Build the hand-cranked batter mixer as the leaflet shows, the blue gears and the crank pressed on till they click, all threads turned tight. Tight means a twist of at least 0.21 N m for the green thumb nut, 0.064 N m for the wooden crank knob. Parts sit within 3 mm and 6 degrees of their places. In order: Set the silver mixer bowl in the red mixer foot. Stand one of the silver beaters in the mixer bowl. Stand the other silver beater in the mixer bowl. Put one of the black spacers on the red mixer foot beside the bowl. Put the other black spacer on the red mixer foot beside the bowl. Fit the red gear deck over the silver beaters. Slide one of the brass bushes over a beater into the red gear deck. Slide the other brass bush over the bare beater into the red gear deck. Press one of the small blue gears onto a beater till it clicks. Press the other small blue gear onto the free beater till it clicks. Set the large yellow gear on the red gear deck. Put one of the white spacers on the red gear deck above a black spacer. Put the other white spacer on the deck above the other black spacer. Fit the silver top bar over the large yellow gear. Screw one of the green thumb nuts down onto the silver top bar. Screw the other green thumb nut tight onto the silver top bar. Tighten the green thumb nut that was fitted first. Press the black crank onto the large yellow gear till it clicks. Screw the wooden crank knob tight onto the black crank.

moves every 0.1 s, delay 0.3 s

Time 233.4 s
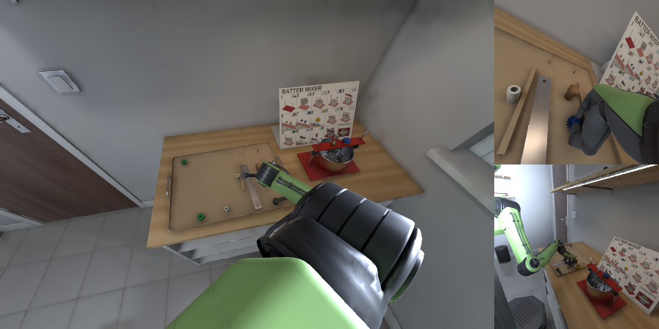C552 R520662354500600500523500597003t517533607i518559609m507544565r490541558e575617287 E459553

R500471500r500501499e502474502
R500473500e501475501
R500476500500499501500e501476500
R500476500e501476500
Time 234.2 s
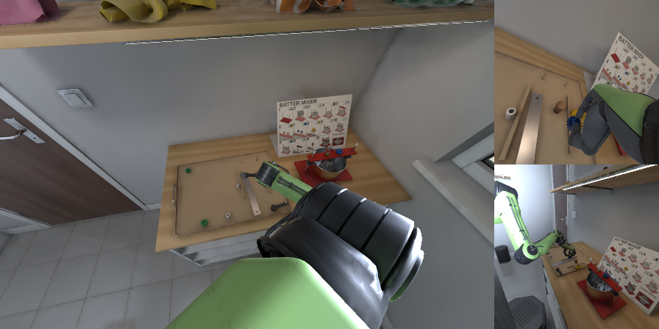C552 R520661354500600501523499597004t517533607i518559609m507545563r490543556e576618288 E459553

hold
hold
hold
hold
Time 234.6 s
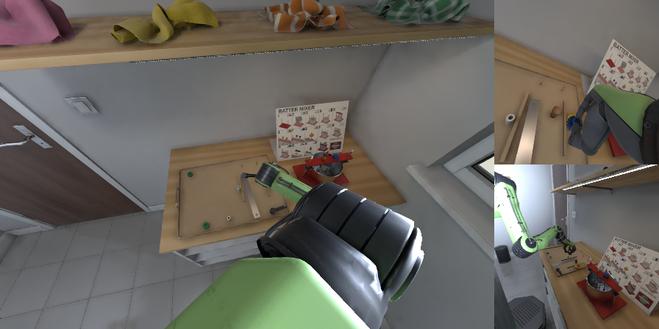C552 R520663354500600500523500597004t517533607i518559609m507545563r490543556e576617287 E459553

hold
B500500497
B500500487
B500500471
R501500500 B500500454
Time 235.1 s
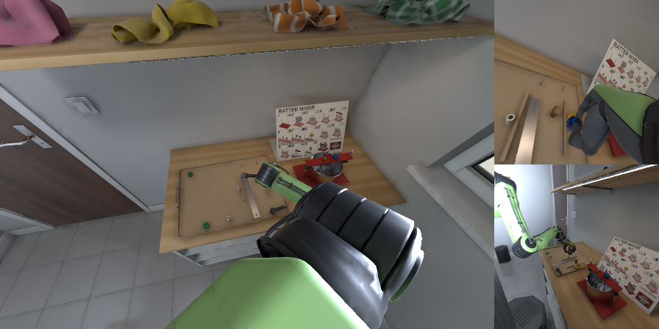C552 R520663354500600500523500597004t517533607i518559609m507545563r490543556e576617287 E459553

R502500500 B500500440
R502500499500501500500 B500500431
B500500426
B500500425
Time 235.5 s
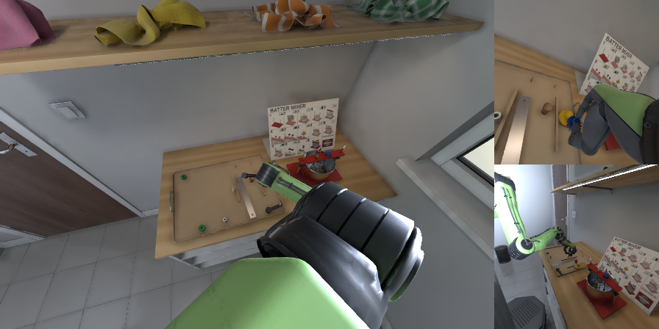C552 R520662354500600500523500597004t517533607i518559609m507545563r490543556e576617287 E459553

R500500500 B500500429
B500500437
B500500448
R499499500 B500500462
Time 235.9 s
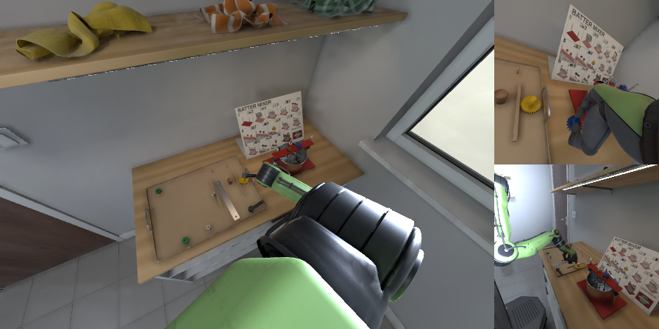C552 R520663354500600500523500597004t517533607i518559609m507545563r490543556e576617287 E459553

B500500479
R498499500
hold
hold
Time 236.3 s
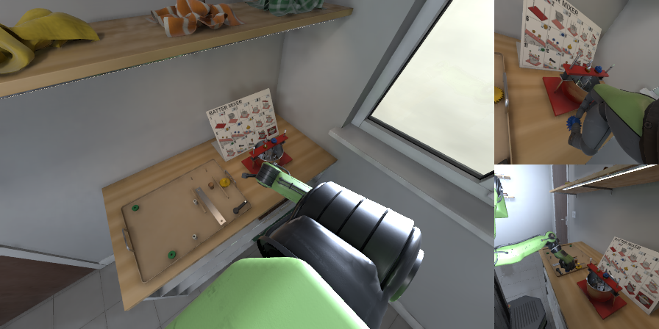C552 R520663354500600500523500597004t517533607i518559609m507545563r490543556e576617287 E459553

hold
R500500500
hold
R499500500500499500500
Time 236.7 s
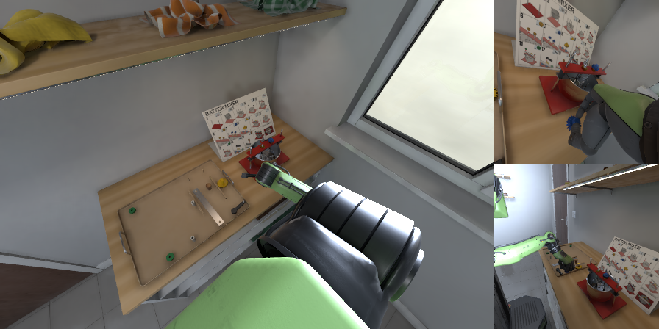C552 R520663354500600500523500597004t517533607i518559609m507545563r490543556e576617287 E459553

hold
hold
hold
R499489509501502499500
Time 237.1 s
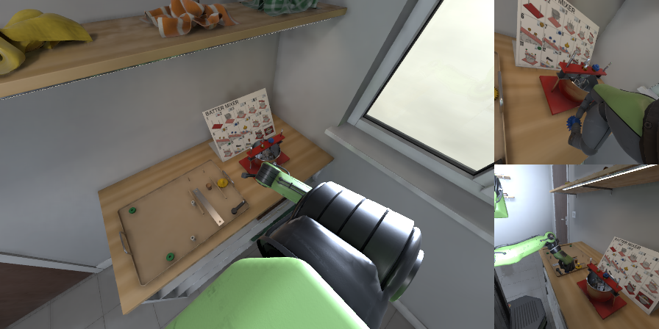C552 R520663354500600500523500597004t517533607i518559609m507545563r490543556e576617287 E459553

R498479519503505498500
R497471532504508497500
R499471541503511497500
R500472547503513498500
R501473549502514499500
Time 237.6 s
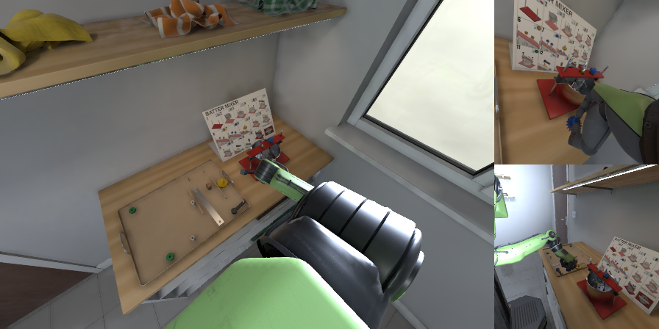C552 R519658358501600502525498597004t517533607i518559609m507545563r490543556e574617291 E459553

R502475550501514500500i501493496
R503477549500513501500t500505497i502492495
R503482545499512502500t500506497i502491495
R504487539498511502500t500507496i502490494
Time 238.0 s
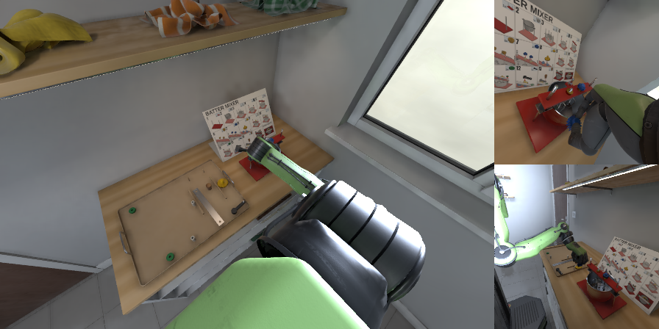C552 R519647376504600505541494591004t517533607i518559609m507545563r490543556e563616304 E459553

R504496529498509502500t501509496i502489494
R503504520498507502500t501510495i502488493
R502511510499503502500
R501513504500500501500t501507496i502491494
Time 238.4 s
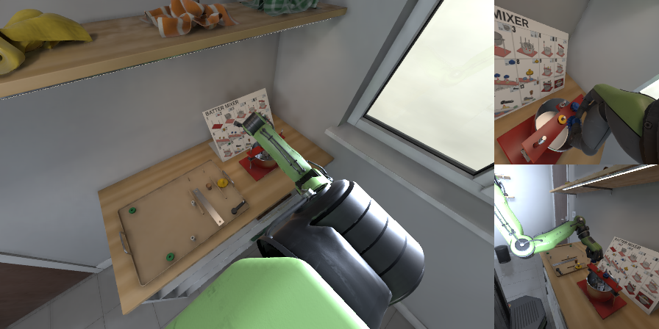C552 R519640394503600502557497582004t517533607i518559609m507545563r490543556e551612318 E459553

R501509500500499500500t500504497i501493496
hold
hold
Rt500504498
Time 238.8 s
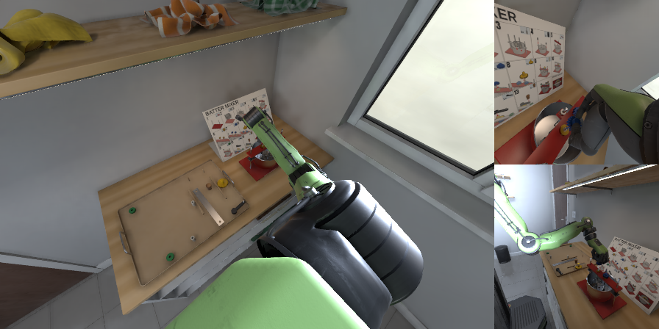C552 R520643400500600500561500579004t517533607i518558608m507545563r490543556e547611320 E459553

R500500500
R500502500500498500500
R500507500500496499500
R500510500500495499500
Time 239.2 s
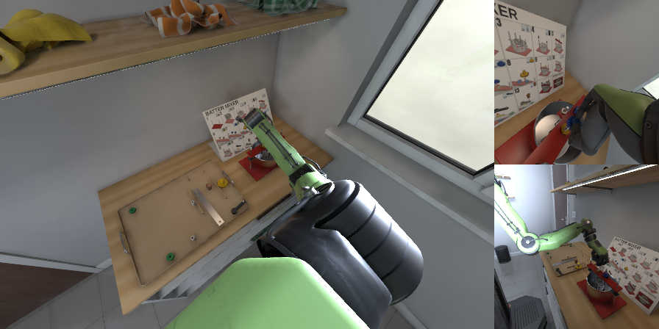C552 R520644400500600500561500579004t517533607i518558608m507545563r490543556e547611320 E459553

R500512500500495499500
R500511500500496499500
R500510500500497500500
R500506500
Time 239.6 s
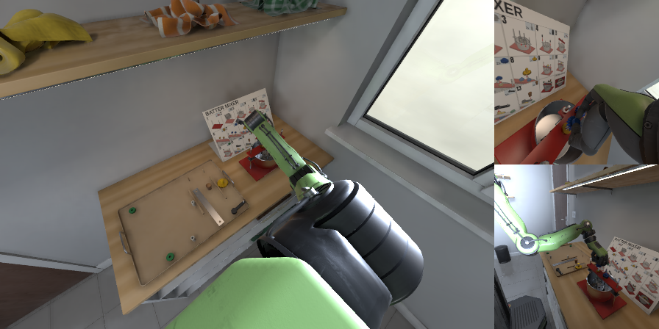C552 R520647400501600500558500582004t517533607i518558608m507545563r490543556e548612319 E459553

R499503500500499500500
hold
hold
hold
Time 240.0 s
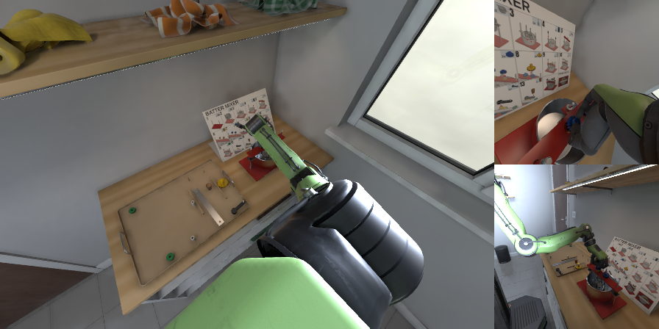C552 R520650400502600500554499584004t517533607i518558608m507545563r490543556e548613318 E459553

R500502500
R500507500e500508500
R500513499e500514500
R500514500e500516501
R501512499t500505498
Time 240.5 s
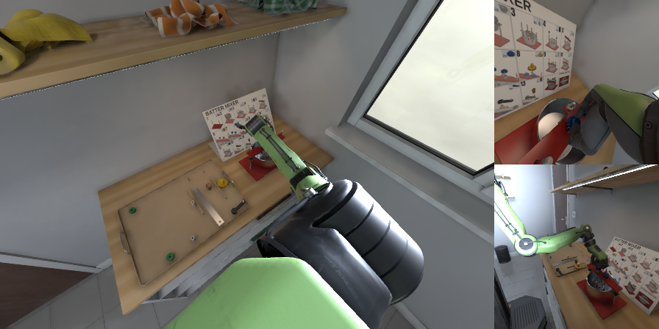C552 R520651400502600500553499585004t517533607i518558608m507545563r490543556e548613318 E459553

Rt500506498i501491497
Rt501508497
R502510500t501509496i502490496
Rt501510496i502489496
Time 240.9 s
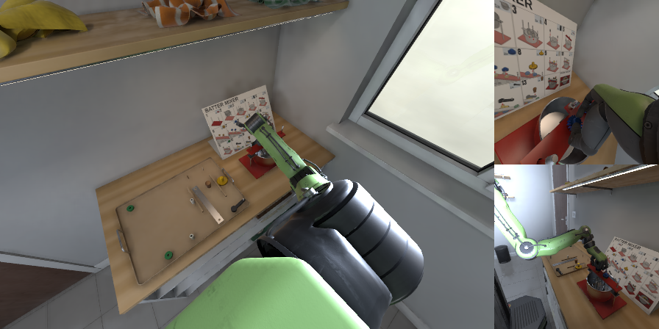C552 R520648401502600501553498585004t517533606i518559607m507545563r490543556e548612320 E459553

Rt501510495i502488495
R502513500e500505498
R502517500e500510498
R502520499e500512498
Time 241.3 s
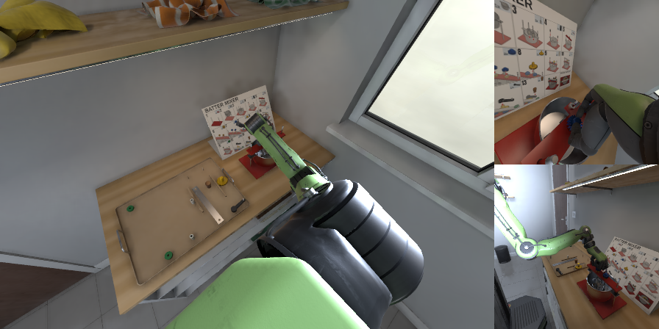C552 R520648401502600501553498585004t517533606i519559607m507545563r490543556e548612320 E459553

R503520499
hold
hold
hold
